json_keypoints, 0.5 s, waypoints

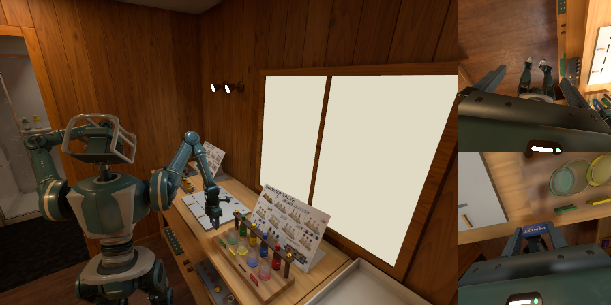R 106 -457 134, 3 -3 -100, -91 -41 -1, 49. L 400 116 435, 0 0 -100, 0 -100 0, 110. Base. Camera -835 -391 893, 93 -15 -34, -16 -99 0
{"right": {"points": [102.3, -452.9, 253.4, 137.2, -442.4, 134.0, 74.3, -470.7, 133.1]}, "left": {"points": [400.3, 116.4, 554.6, 400.4, 51.3, 434.7, 400.2, 181.3, 434.5]}, "base": [0.0, 0.0, 0.000]}

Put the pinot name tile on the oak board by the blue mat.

{"right": {"points": [-71.4, -538.6, 250.6, -42.5, -530.2, 130.7, -96.1, -555.4, 130.7]}, "left": {"points": [400.2, 116.3, 554.7, 400.3, 51.3, 434.7, 400.1, 181.3, 434.7]}, "base": [-0.2, -0.1, 0.000]}
